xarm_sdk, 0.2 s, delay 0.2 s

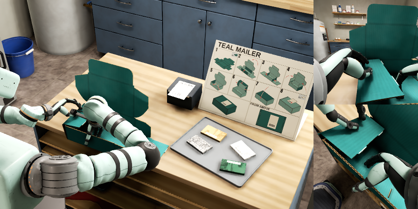R 451 -27 27, -38 17 -91, 92 15 -36, 67, tips 13 -5 104, 17 76 106, 4 74 104. L 506 69 88, 43 -68 -59, -90 -33 -28, 21, tips 16 -31 101, 17 -60 105, 4 -69 104. Base. Camera -512 -867 1178, 68 39 -62, 48 -88 -2
right.set_servo_cartesian([450.6, -27.0, 27.4, -158.6, -12.6, 94.3])
right.set_gripper_position(702)
right.move_thumb(12.9, -4.5, 104.4)
right.move_index(17.1, 75.6, 106.1)
right.move_middle(3.8, 73.8, 104.0)
left.set_servo_cartesian([505.6, 69.0, 87.7, -154.3, -49.3, -90.1])
left.set_gripper_position(222)
left.move_thumb(15.5, -30.8, 101.0)
left.move_index(17.4, -60.1, 104.5)
left.move_middle(3.5, -68.8, 104.5)
base.move(0.0, 0.0, 0.0)

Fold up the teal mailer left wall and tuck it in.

right.set_servo_cartesian([450.4, -27.6, 21.1, -157.6, -12.6, 94.0])
right.set_gripper_position(734)
right.move_thumb(12.2, -3.1, 104.7)
right.move_index(17.2, 76.9, 105.9)
right.move_middle(3.0, 81.7, 105.1)
left.set_servo_cartesian([501.8, 55.9, 78.6, -176.2, -38.1, -94.9])
left.set_gripper_position(749)
left.move_thumb(9.6, 11.4, 101.6)
left.move_index(17.4, -73.0, 105.3)
left.move_middle(3.5, -72.9, 104.9)
base.move(-0.1, 0.0, 0.0)
